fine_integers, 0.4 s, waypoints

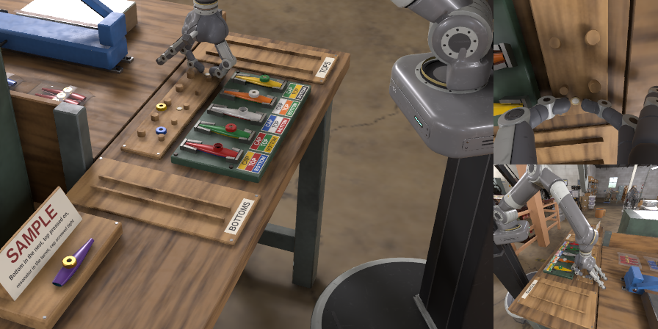R 491 -452 -1, 1 -1 -100, 72 -69 1, 17, tips 0 -21 158, 30 124 158, 0 19 160, -30 125 157. Base. Camera 790 1213 976, -19 -78 -60, -97 23 1
49077,-45235,-71,28801,12296,61,1692,0,-2110,15767,3034,12409,15761,0,1912,16015,-3034,12471,15665,0,0,0

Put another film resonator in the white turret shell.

49026,-45265,-458,28782,12274,83,1709,0,-2142,15834,3034,12491,15709,0,1940,16030,-3034,12476,15659,1,-2,-3
